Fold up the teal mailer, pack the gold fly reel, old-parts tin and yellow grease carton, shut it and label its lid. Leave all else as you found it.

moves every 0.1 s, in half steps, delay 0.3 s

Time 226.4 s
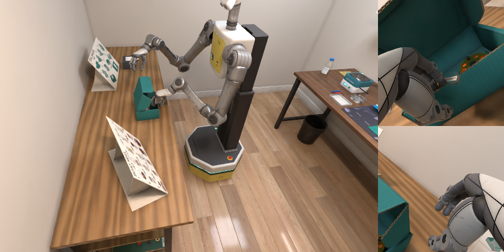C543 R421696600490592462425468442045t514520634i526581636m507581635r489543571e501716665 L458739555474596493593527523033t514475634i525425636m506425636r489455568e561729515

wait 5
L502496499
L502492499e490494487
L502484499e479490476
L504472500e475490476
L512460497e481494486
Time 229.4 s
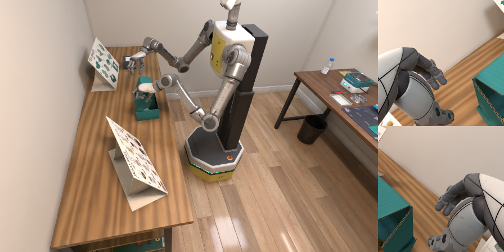C543 R419699593491592462426468440045t514520634i526581636m507581635r489543571e500716662 L440699517471595514595530497046t513481634i525418636m507418636r489457571e545711484

L503498503503500501500
hold
hold
R511512476502502499500 L496514526499500498500
R519526453 L493528551
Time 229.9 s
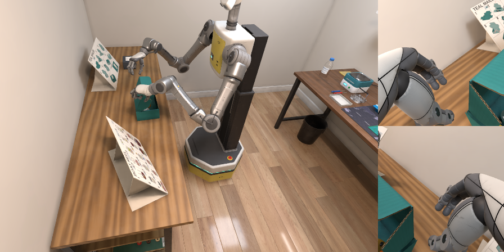C543 R418700593491592462427468440045t514520634i526581636m507581635r489543571e500716661 L439700519475593527595529486046t513481634i525418636m507418636r489457571e545708478

R523532451503500501500 L497534555497500499500
R526530459503500501500 L501532549
R524522470500502500500 L506522539500498500500
R521512478497506499500 L508512529503494501500
R514504487496506500500 L506504519503494503500
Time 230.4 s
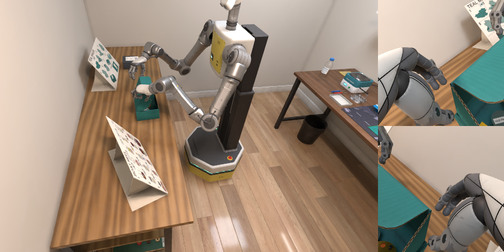C543 R422705584491593464426470440045t514520634i526581636m507581635r489543571e503718656 L437706528476594526595528486046t513481634i525418636m507418636r489457571e544711484

R514502492494502502500e516506506 L508504514502498506500
R522510500490500513500e532512534 L517510510503500516500t500498500
R529516507483496522500t500501501 L528514510503504527500t500498499
R533520512480494526500t500502501 L534518509502506532500t501497499
R533522510481494527500 L534522508501506532500
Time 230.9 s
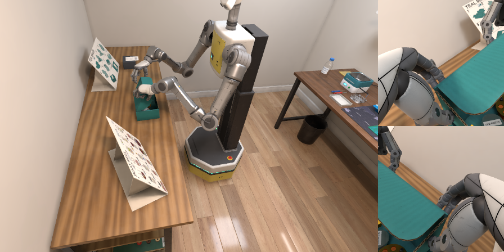C543 R426708579489591461425466443046t513519634i526581636m507581635r489543571e508721654 L439709534472592527594532490047t513482635i525418636m507418636r489457571e546715490

R530526509481494527500 L531526506502506532500
R527528508480492526500 L529528507502508532500t500498500
R525530509481488523500t500501499 L526528506504512531500t500498500
R521530509481486523500 L524530505506514530500
R518532507480486524500 L520532502506514530500
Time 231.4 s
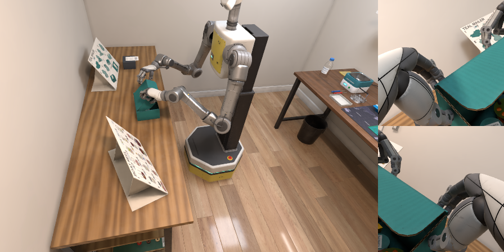C543 R434714581470579446440441447045t513520635i526581636m507581635r489543571e527727663 L446714536449580530581557485046t514480634i525418636m507418636r489457571e567723494

R517532510483486520500 L520530500505514526500
R510520509490492513500 L513518499503510516500
R502506506495498504500
hold
hold
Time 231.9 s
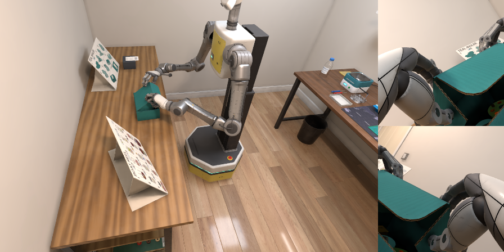C543 R438721583463562431460422451045t514520634i526582636m507581635r489543571e533724683 L451721537434564540561576479045t514479634i525418636m507418636r489457571e581722488

L501500502t500500501
R501496502t500498500i500501499m500502500 L503500501
R493478514505500496500t499495500i500503499m500504500 L507500495496500502500t500501500
R484454529508502494500i500503500 L510500492492502501500
R476436541508504494500 L508500494i500503500
R473428539508508494500 Li500503499
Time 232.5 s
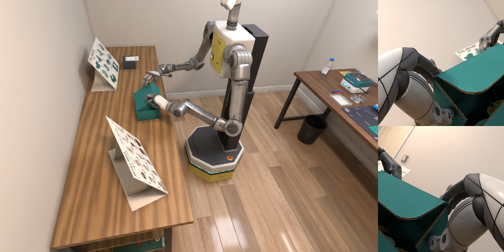C543 R438721584464562430460422452047t513519634i526583635m507583635r489543571e532722686 L451722537434563541560577478045t514479635i526417636m507418636r489457571e582720486

R489436511512524493500t500501500 Li500504499
R510450478518542490500
R525458457522550486500e527548326 Li500504499
R531462446527550482500e489518361
R535470438527544478500e453498389 Li500505499
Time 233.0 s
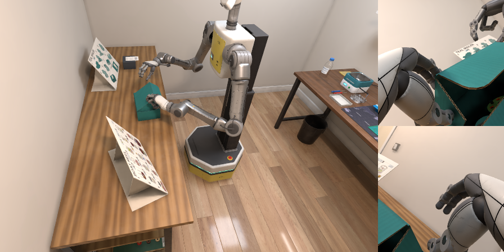C543 R433706591460571442449430450053t513516634i526585635m507585635r489543571e530724681 L452722536434564539560576475047t514480634i526417635m507418636r489457571e583719484

R537482434527538471500e430482401 Li500504500
R540492435526532465500e413470411
R542502439524526459500e408460421 L503500501
R537520450521520457500e422460439 Li499503500
R529536462518516460500e451470451
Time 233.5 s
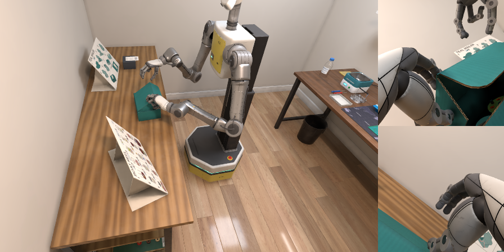C543 R441699577461589478418456464052t513517634i526585635m507585635r489543571e525728645 L452722535434564539560576475046t514480634i526419635m507418636r489457571e583719484

R517544480511508476500e475486487 Li499503500
R508542492e487498525
R503536501499500498500e492502538
R502528504e495502530
R503516501e498500516
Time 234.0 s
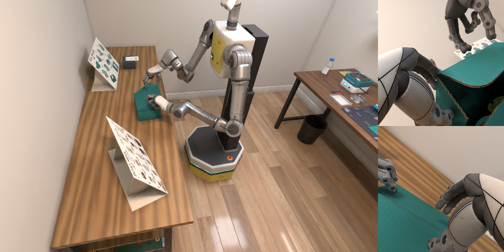C543 R450708567488599496405488473052t513517634i526585635m507585635r489543571e509721632 L453722535434564539559577475046t514480634i525418635m507418636r489457571e583719484

hold
hold
hold
Li500504500
hold
R502498504
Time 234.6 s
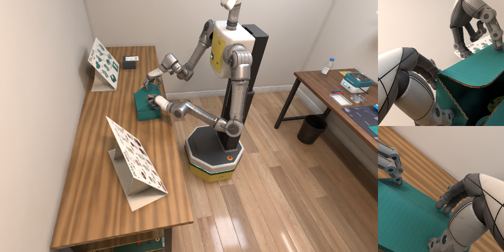C543 R450713567489599496405488473052t513517634i526585635m507585635r489543571e508721638 L453722535434564539559577475046t514480634i525418635m507418636r489457571e583719484

R500498504
hold
Li500503500
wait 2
L504478494501492493500
L507456482501484487500
L512448462498486486500i500502499
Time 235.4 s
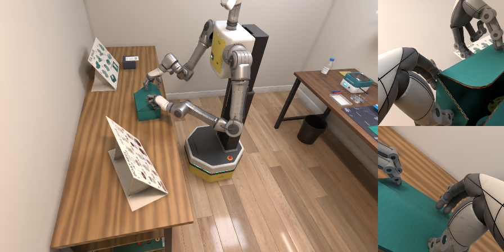C543 R450713567488599496405488473052t513517634i526585635m507585635r489543571e508721638 L453722535434564539559577475046t514480634i526419636m507418636r489457571e583719484

Rt500499500 L514456451495496487500i500499499
L511480465492508490500i500497500
L509502485491516493500
L512512497489518494500
R502498504 L513512501489518494500
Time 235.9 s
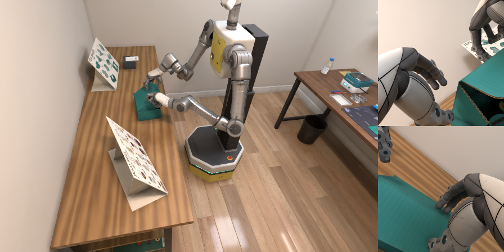C543 R450713567488599496405488473053t513516634i526585635m507586635r489543571e508721638 L455713526439572533569569478045t514480634i525421635m507418636r489457571e584719483

L512514502489518494500
L511516500489518494500
L511516500489520494500
L512514502489520494500
L510514502489518494500
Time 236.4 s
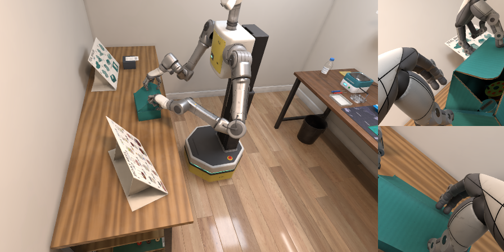C543 R450713567488599496405488473053t513516634i526585635m507586635r489543571e508721638 L458717525449579535568562460046t514480634i525419635m507418636r489457571e581704465

L510516502489518494500
L512516502491520493500
L512514502491520493500
L512514502489518494500
L510514504489518494500e456436477
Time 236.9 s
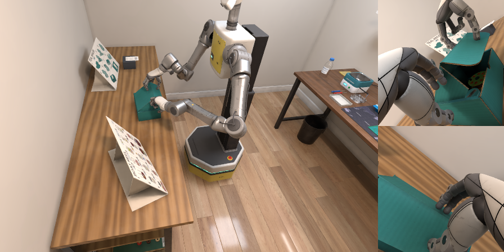C543 R450713567488599496405488473053t513516634i526585635m507586635r489543571e508721638 L461722525459585534562553443046t514480634i525419635m507418636r489457571e573687451

L510516504489518494500e451434482
L510516504489518494500e448434485
L506524515491514495500e454472500
L500532526494510496500e465506510
L500530520
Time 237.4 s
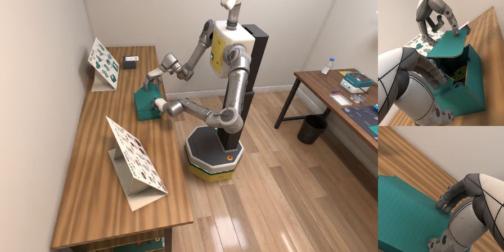C543 R450713567488599496405488473053t513516634i526585635m507586635r489543571e508721638 L464727525470590532554543428046t514480634i525419635m507418636r489457571e562669444

L501520508
L502510506m500500499
hold
hold
Lm501499500
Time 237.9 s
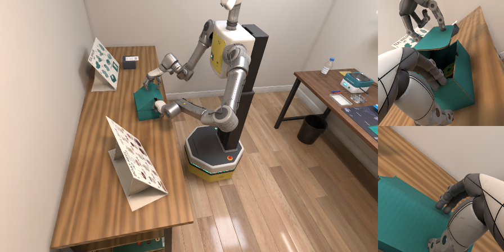C543 R450713567488599496405488473053t513516634i526585635m507586635r489543571e508721638 L464734528473591530550540423046t514480634i525418635m506419636r489457571e556668445

R502500504499500503500t500502500i500498500 Li501501500
R503500507497496512500t500505500m500498500e496502536 Lm501498501
R506502508493494525500t500508500i500496500m500497500r500500498e494502568 Lm500498501
R506508508489496531500t500508500m500496500r500500497
R502514506488498533500t500507499i500496499m500496499e540518548
R496520500488500533500t500506499i499496499m500496499r500501498e547520539
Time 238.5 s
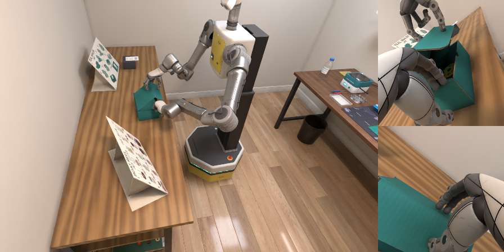C543 R450713567484599495405483472051t513517634i526584635m507585635r489543571e508721642 L464734528473591531550541423046t514480634i526418635m507419635r489457571e555668445

R488526497490500533500t500505499i499496500m500496500r500501498 Li500502500
R488534497489500531500t500505499r500501497
R496536500489500526500t500504499i500497500r500500497 Lm500498500
R505536502t499503500r500501497 Li500503500
R510532504499498503500t499500501i500499500
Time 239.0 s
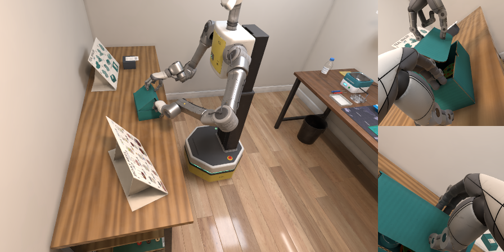C543 R448716567456589486416454473040t514524633i525580635m507580634r489544568e516725655 L464734528473591531550541423046t514480634i526417635m507419635r489457571e555668445

R508520503t499499501r500500501
R503510501499500498500t499500500i501501500m500501500 Li500504500
Rt499501500r500499502
Rt499501500r500499502 Lm500499500
R500502500501500497500r500499502 Li500505500
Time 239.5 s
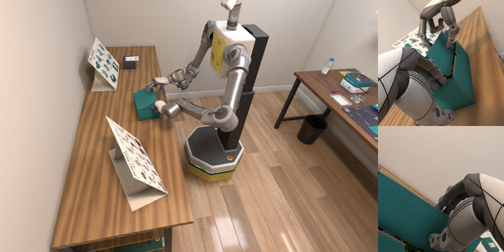C543 R448724568446582482422443475040t514523634i525579635m507579635r489545564e523727661 L464734528473591531550541423046t514480634i526417635m507418635r489457571e555668445

R506500500505500487500r500500502
R510498498507498475500r500500502
R512500497509496470500t500501499e474492474
R513500499510498467500e470492471 Li500505500
R510500502510500467500t500497500i499501500m500499500r500500503
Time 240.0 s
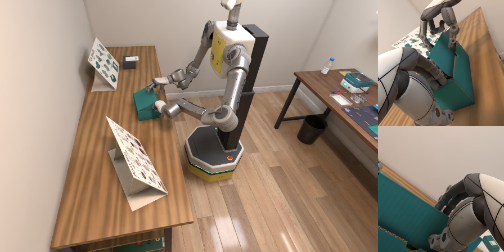C543 R449724567450585483419447474043t514521634i526581635m507581635r489544568e523727660 L464734528473591531550541423046t514480634i526418636m507418635r489457571e555668445

R510502502511498469500i499502500m500499500
R508504503511498469500e460484478
R508506503511500469500e446478486 Lm500501500
R506510504511500469500m500496499
R506514504510500472500e463482485 L503504501i500505499
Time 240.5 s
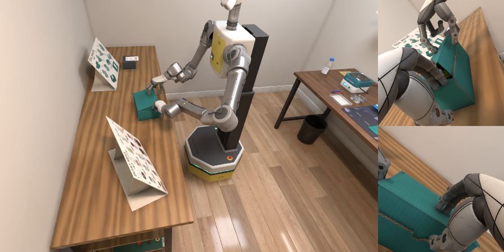C543 R452725567476597491408474469047t514520634i525582635m507585636r489544571e516725652 L464734528473591531550541423046t514480634i526418636m507418635r489457571e555668445

R505520502508500477500m500496499e467482499 L503492497497498499500
R502518504505500485500e476486504 L503478492497496499500
R502492504e482490499 L510470476i500501500
R502464504501500502500i500499500m500501500e484490492 L517470458500498500500i500497500
R503444503499500507500e482488488 L519472448i500496500
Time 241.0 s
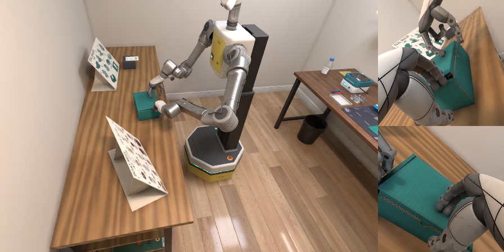C543 R455729568502600500405502468047t513519634i525583635m507583635r489544572e505720649 L464733528473591530551540424044t514480634i526421635m507419635r489457571e556668444

R503442503497500508500e480488489 L518476451
R502464504m500501501 L512484471
R499488503
L502498504
R501498502
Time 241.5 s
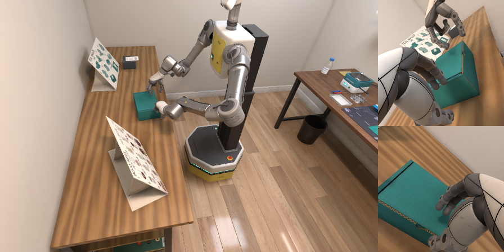C543 R455720568501600499406500467046t513519634i525583635m507582635r489544572e501717648 L468727516473591530552540425045t514480634i526419635m507419635r489457571e559652439

hold
hold
L502498506
L501498508
hold
hold
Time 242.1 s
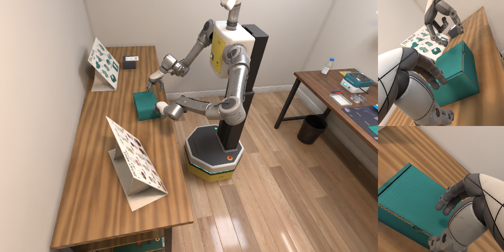C543 R455719568500600499405500467047t513519634i525583635m507583636r489544572e500717647 L468726515473592530552540424045t514480634i526419635m507419635r489457571e560650439

hold
R492490542495500509500t501503500i500497500m500496500 L494496507497500497500
R480484582492498516500t501505500i500494500m500494500 L488494512493502494500e470494506
R476492603491498519500i500496500m500494500 L484492518491502493500e466496508
R475504606489498520500t501504500i500496500m500494500 L481492517491502493500
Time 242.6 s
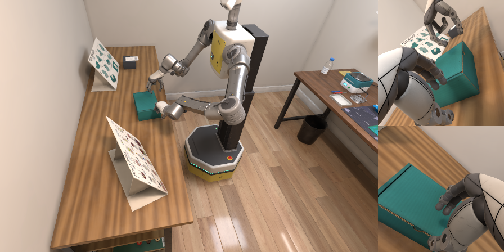C543 R455719568500600499405500467047t513519634i525583635m507583636r489544572e500717647 L468726516473592530552540424045t514480634i526419635m507419635r489457571e559650439

R474510604489498520500t501504500i500496500 L482492514491502495500
R474512604491500519500i500496500 L481492512491502495500
R474510604491500521500t500503499i500499500m500497499r500500499e567482613 L481492512493502494500
R474510604491500521500t501511498i500495499m500494498r500500497e571474607 L479492513492502492500
R474508604493502520500t500499500i500501500m500499500r500499500e574474593 L480492515491502493500
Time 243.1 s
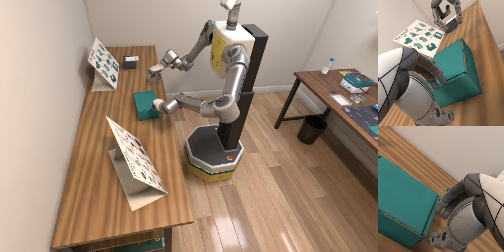C543 R448718593483598490408481467033t514526634i525576635m507574636r489544572e510718676 L464725518479595523553531421045t514480634i526419635m507419635r489457571e552650441

R473508605493504520500t500504499i500497499m500498499r500500499e576474577 L482494514491502493500
R472506603493506520500t499496501i500501501m500503501r500500501e575476564 L481494512491502495500
R472506603493506520500r500500501 L481492512491502495500
R474506602493506520500 L483492511491502493500
R472504603493506520500 L481494512492502492500
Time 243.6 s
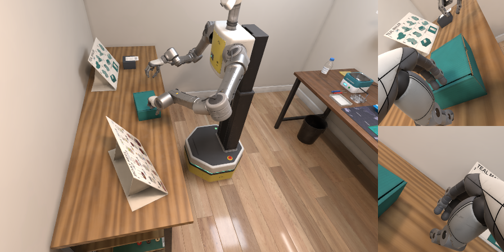C543 R439720621466592484413462469024t515531633i525573635m507570635r489543571e530711703 L458724521486598516553521418045t514480634i526419635m507419635r489457571e544650443

R471504601495506519500 L481494512493502494500
R471504601496508521500 L481492512491502495500
R473504600496508521500 L481492510491502493500
R473504600496508521500 L481494512491502493500
R471502601495506519500 L481494512491502495500
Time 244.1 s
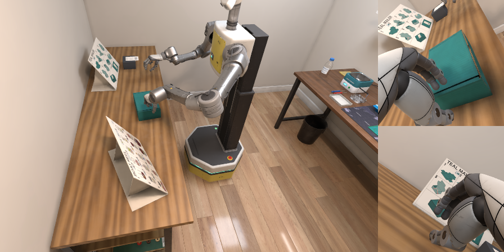C543 R430721649449584480420445476027t515529634i525573636m507572635r489543571e548706714 L453722524493599509552512415045t514480634i526419635m507419635r489457571e535648447

R473500600495506519500 L481494512491502495500
R475500600496506521500 L481492510491502493500
R473500600496506521500 L483494511492502492500
R473498600496506521500 L483494511493502494500
R475496601498506520500 L481494512491502495500
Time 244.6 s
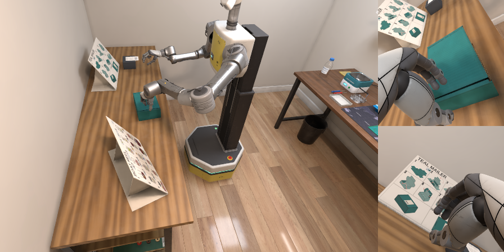C543 R422721677433572480430430483027t515529634i525573636m507573635r489543571e557707713 L447721527499600501551501414045t514480634i526419635m507419635r489457571e526647452

R475494601498504520500 L481492510491500495500
R477494599497502519500 L482492510491500495500
R479510594497502519500 L483494511491502495500
R482522581496502517500 L486494508491502495500
R490516548498502510500 L492496506
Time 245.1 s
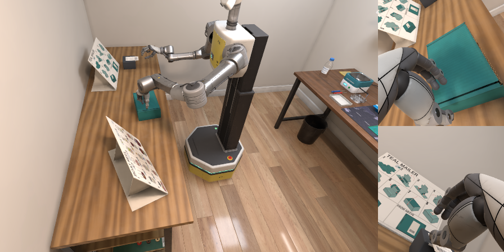C543 R414720705420557480445418488027t515529634i525573636m507573635r489543571e553708712 L442720530505600493549491413045t514480634i526419635m507419635r489457571e517645458

R497504514
hold
hold
hold
L502498499
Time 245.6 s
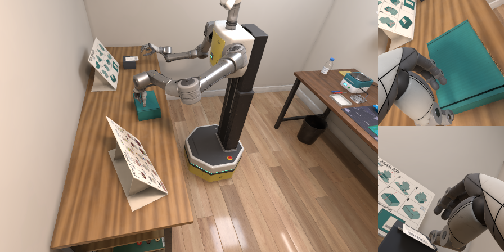C543 R409724722414547480454412491027t515529634i525573636m507573635r489543571e544707712 L439719532508599487548485414045t514480634i526419635m507419635r489457571e512644463

R501498497 L501498497
R502498495 L502498495
hold
hold
hold
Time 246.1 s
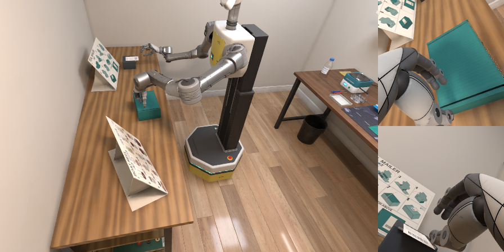C543 R409724722414547480454412491027t515529634i525573636m507573635r489543571e544707712 L439719532508599487548485413045t514480634i526419635m507419635r489457571e512644462

hold
Re498492510
Re502478525
Re501468534
Re500462537
Re497458538
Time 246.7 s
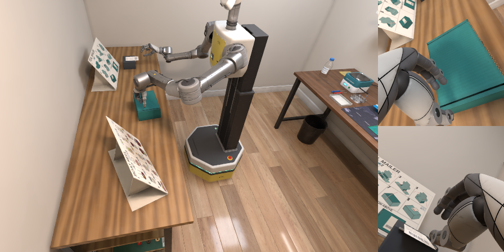C543 R409724722414547480454412491027t515529634i525573636m507573635r489543571e544707713 L439719531508599488548485413045t514480634i526419635m507419635r489457571e512644462

Re494456537
Re490452537
Re485448537
Re479442537
Re472436536
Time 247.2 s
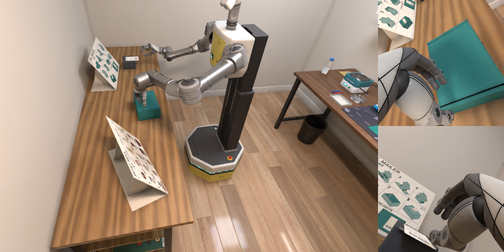C543 R409724722414547480454412491027t515529634i525573636m507573635r489543571e545697723 L439719531508599488548485413045t514480634i526419635m507419635r489457571e512644462

Re466434534
Re471450523
hold
hold
hold
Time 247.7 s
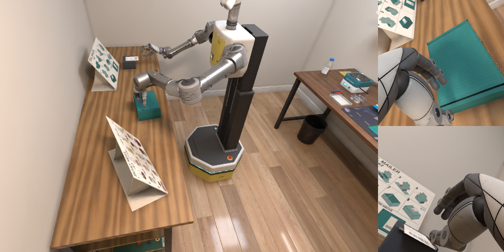C543 R409724722414547480454411491027t515529634i525573636m507573635r489543571e540681732 L439719531508599487548485413045t514480634i526419635m507419635r489457571e512644462

hold
R495520498
R488540497
R482546494
R484540492
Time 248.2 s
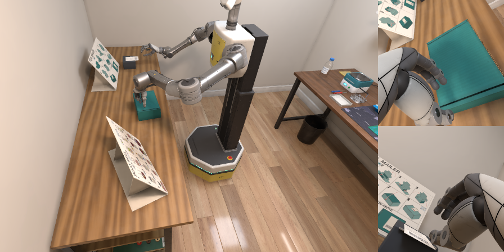C543 R409724722414547480454412491027t515529634i525573636m507573635r489543571e538678734 L439719531508599488548485413045t514480634i526419635m507419635r489457571e512644462

R491522493
R501506497
hold
hold
hold
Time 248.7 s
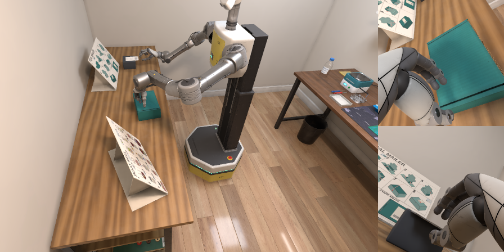C543 R405734721414547480454412491027t515529634i525573636m507573635r489543571e532685728 L439719531508599487548485413045t514480634i526419635m507419635r489457571e512644462

hold
R501494497
hold
hold
hold
R480496493
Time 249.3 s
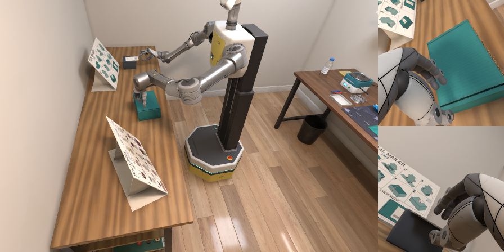C543 R405734721414547480454412491027t515529634i525573636m507573635r489543571e532685728 L439719531508599488548485413045t514480634i526419635m507419635r489457571e512644462

R459498489
R454502489
R463502490
R482498493 L504498498
hold
hold
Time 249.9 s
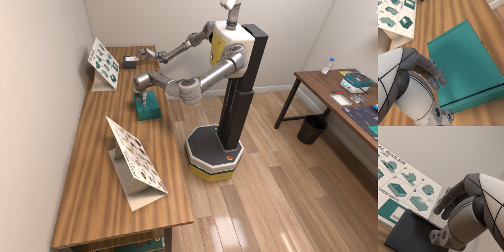C543 R398735719414547480454412491027t515529634i525573636m507573635r489543571e525687725 L439719531508599487548485414045t514480634i526419635m507419635r489457571e512644462

hold
Rt500501500i500497500m500498500
Rt501505500i500494500m500495500
Ri500494500m500495500
R502496499i500494500m500495500
